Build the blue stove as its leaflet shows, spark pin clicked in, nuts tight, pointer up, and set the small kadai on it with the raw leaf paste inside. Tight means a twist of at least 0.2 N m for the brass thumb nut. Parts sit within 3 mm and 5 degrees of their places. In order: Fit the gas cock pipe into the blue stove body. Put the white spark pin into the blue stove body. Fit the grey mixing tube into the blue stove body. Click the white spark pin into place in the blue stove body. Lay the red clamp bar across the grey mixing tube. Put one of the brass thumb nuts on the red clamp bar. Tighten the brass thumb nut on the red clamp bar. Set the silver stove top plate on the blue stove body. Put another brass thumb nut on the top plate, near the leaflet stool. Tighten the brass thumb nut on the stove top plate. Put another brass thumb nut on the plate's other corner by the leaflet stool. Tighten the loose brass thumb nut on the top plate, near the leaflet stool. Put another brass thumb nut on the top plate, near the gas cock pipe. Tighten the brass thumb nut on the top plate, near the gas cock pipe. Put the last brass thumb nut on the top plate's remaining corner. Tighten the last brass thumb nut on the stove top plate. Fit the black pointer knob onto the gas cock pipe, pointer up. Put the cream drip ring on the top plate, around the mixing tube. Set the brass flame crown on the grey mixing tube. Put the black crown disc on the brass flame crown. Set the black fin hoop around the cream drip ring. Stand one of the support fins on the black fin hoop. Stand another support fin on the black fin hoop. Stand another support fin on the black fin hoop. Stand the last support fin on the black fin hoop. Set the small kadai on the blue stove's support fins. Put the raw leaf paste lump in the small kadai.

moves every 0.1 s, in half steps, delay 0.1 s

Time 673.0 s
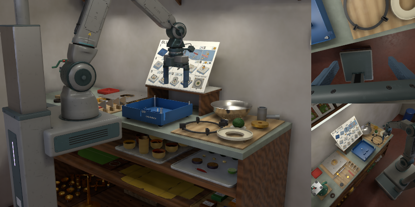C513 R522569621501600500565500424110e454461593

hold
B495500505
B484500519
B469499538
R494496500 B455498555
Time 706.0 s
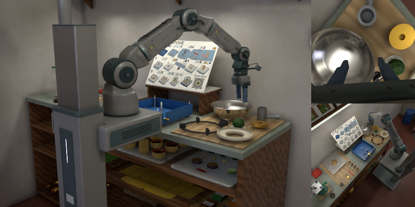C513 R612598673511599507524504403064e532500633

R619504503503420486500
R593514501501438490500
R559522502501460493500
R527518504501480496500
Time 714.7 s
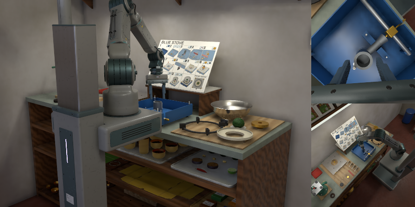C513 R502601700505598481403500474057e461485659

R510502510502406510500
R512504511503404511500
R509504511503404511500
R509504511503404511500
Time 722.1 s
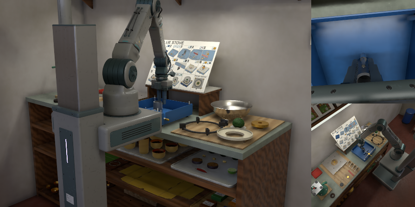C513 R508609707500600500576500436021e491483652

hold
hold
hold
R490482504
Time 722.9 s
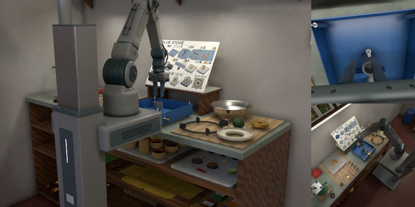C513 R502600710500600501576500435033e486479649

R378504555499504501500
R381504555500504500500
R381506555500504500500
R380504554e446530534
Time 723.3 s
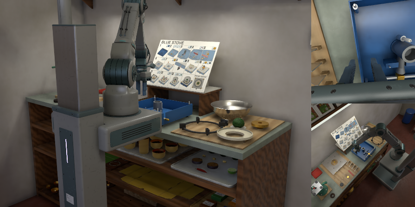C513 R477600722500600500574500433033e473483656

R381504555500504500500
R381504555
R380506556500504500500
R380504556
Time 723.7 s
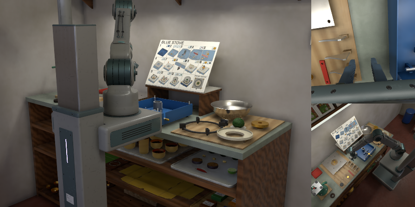C513 R452601733500600500572499431033e461490663

R382506553501504501500
R388516551
R402530545501502501500
R438544530500502500500
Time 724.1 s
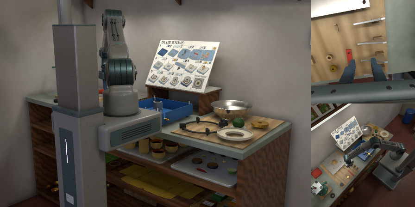C513 R427603744500600500571500429033e447502670

R471550513
R494534503
hold
hold
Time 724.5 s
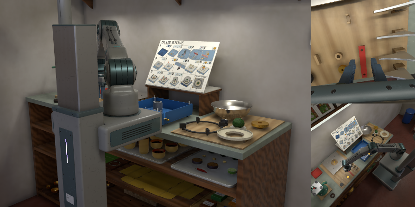C513 R418612748500600499570499428033e442512674

hold
R499530499
R494560497
R494568497
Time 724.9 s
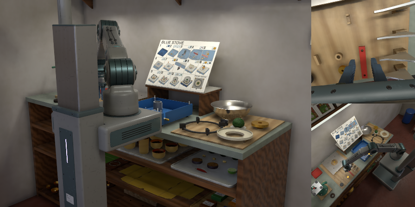C513 R418613748500600500570500428033e442513675

R497548500
R501530499
R501520499
hold
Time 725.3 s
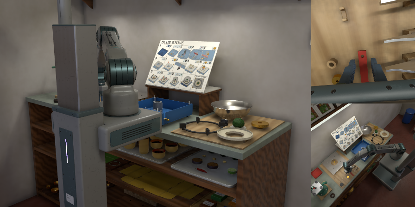C513 R418625748500600499570500428033e441519677

hold
hold
R500504500500500500467
hold
hold
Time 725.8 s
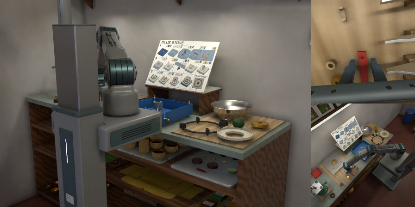C513 R417625748500600500570500428032e441519677

hold
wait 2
R503472500
R504436498
R507396496500498500500
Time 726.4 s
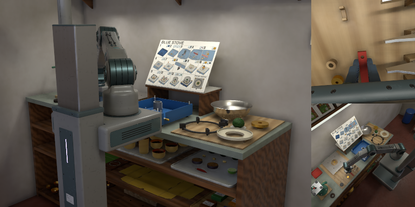C513 R417624748500600500570500429017e441519677

R517386485500490500500
R549410464499468501500
R582448440499446501500
R604480426500432500500
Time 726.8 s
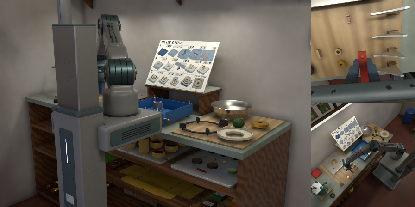C513 R422603745500600500577500436017e445503670

R607494420500428500500
R607500417497428500500
R609500418497428500500
R607500420500428500500
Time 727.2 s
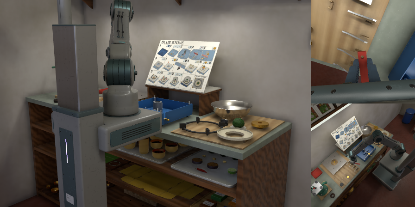C513 R444601729500600500598500481017e462488662

R607500420500428500500
R607500420500428500500
R607500420499428501500
R606500421499428501500e584478444
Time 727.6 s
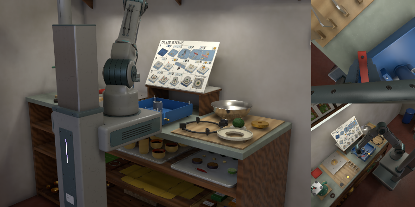C513 R466601712500600501595500532017e478479652

R602502426500432500500
R579510440500446500500
R549518461500464500500
R522514483
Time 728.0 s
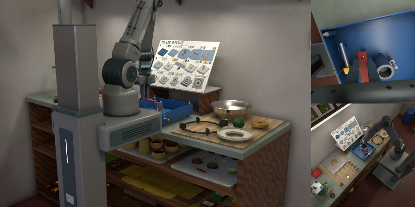C513 R487602697499600501570500571017e493476641

R508506494500494500500
R501500499
hold
R499502501
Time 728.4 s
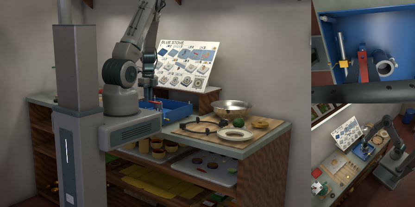C513 R490604695499600500564500577017e496476640

R499518501499502499500
R497534503
R499534501501502499500
R500526500
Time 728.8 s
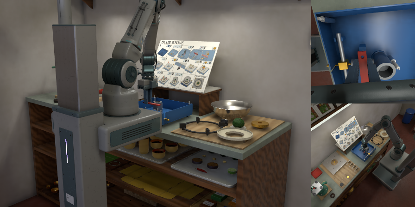C513 R489608695500600500565500576017e496478643

R501516499
R500514500
R500514500
R499512499
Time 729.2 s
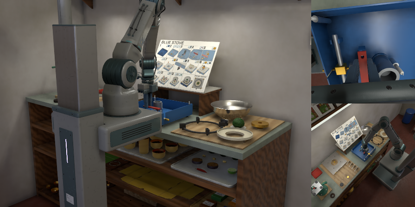C513 R489612695500600501565499576017e496480646

R500510500
R500508500
hold
hold
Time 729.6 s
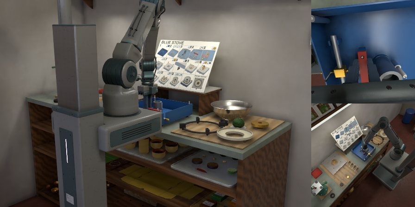C513 R489614695500600501565499576017e496482648

R500500500
hold
R500500500500500500514
R500500500500500500506
hold
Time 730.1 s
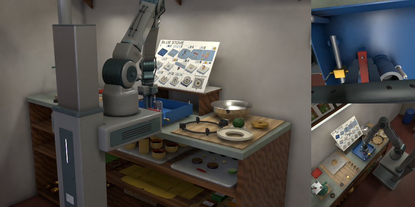C513 R489615695500600501565499576031e495482648

hold
R500494500
R500462500
R499432499
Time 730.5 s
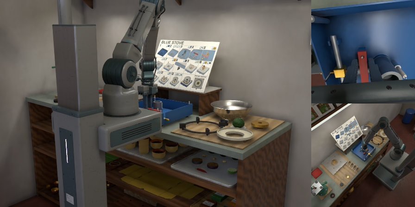C513 R489614695500600500565499576023e495482648

R490430493
R483452486
R486476492
hold
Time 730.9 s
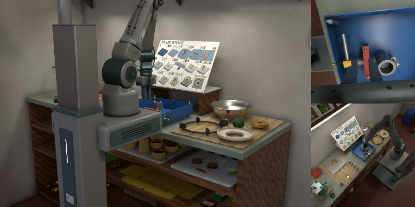C513 R487601694501600501565499576023e493474639

R500500500
hold
hold
B497500505
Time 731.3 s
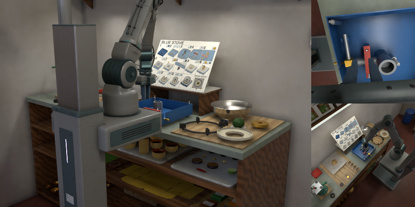C513 R487601693500600501565499576023e493474638

B491500515
B483500528
R496498499 B476499540
B471499550
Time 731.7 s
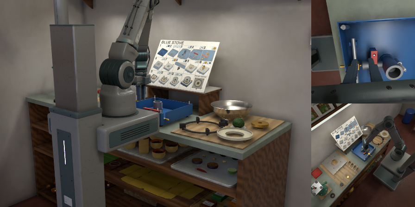C513 R478601691500600500561500579023e489474637

B466498558
B460498564
R499498499 B456497571
B453497577
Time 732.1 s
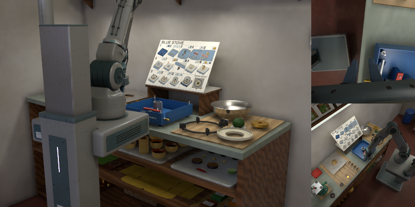C513 R449601682500600500547500588023e470474631

B451496582
R500500500 B449496583
B449496583
B449496581
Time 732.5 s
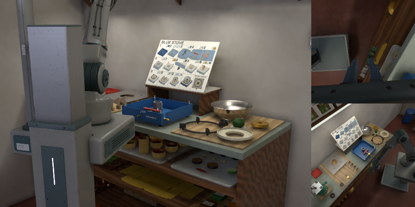C513 R413601661500600501525499597023e446474617

B451496579
B454496575
B457497569
B461497561
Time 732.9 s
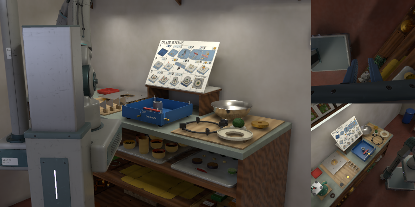C513 R384601634500600501502499600023e426474597

B466498553
R501500501 B472498545
B478498534
B485499524
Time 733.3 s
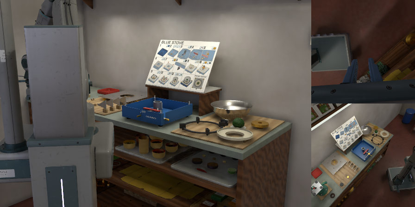C513 R368601612500600501487499599023e414474581

R501500501 B492499512
R503502503 B500499506
B508499511
B518499523
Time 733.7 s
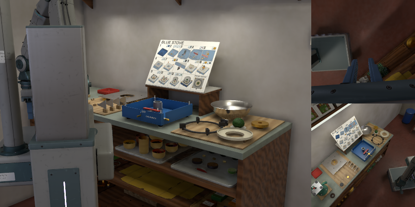C513 R366601607500600501484499599023e412474576

B527500538
R497500500 B536501551
B543502562
B550503569
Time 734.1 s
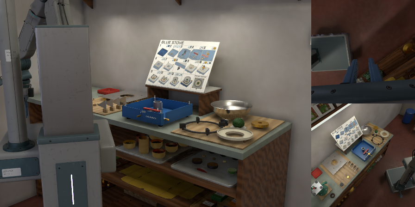C513 R355601612500600501475499597023e405474584

B556504576
B561505582
B564506585
R499500499 B566506587
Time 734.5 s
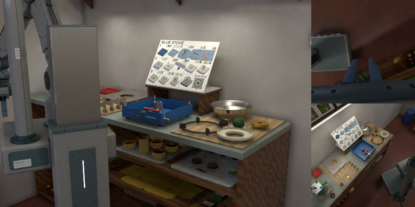C513 R329601617500600500455499590023e386474599

B567506586
B567506585
B565506582
B562506577
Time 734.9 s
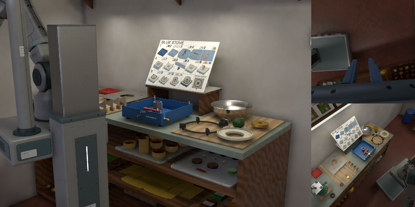C513 R299601615500600500435499576023e358474612

B557505570
B551504561
B544504551
R501500501 B536503542
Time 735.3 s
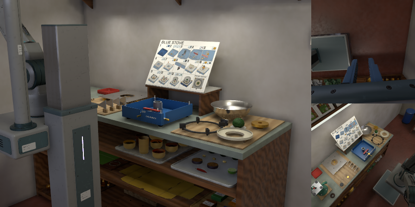C513 R275601608500600500421499561023e332474617

B528502532
B518502519
R501498501 B509502509
R501498501 B503502500
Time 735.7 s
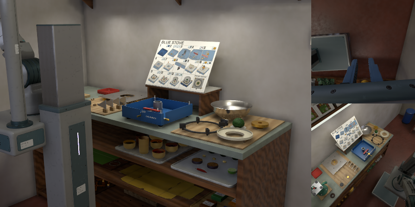C513 R264601605500600500416500554023e319474618

R501498501500500500500 B501502494
B503502488
B505502481
B507502473
